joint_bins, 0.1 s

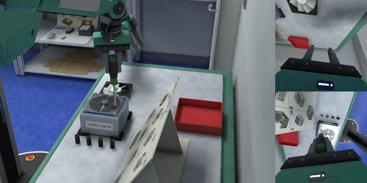R joints 127 35 -126 107 -64 71 128, 557 -178 274, 1 0 -100, -94 -34 -1, 29. L joints 92 51 -97 128 54 -76 79, 563 182 202, 57 -5 -82, 8 100 0, 50. Torso joints 679. Base. Camera 860 -1146 795, -19 84 -52, 98 22 0

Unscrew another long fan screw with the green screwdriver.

130 128 126 128 129 127 143 0 128 128 128 128 128 128 128 116 128 128 128 128
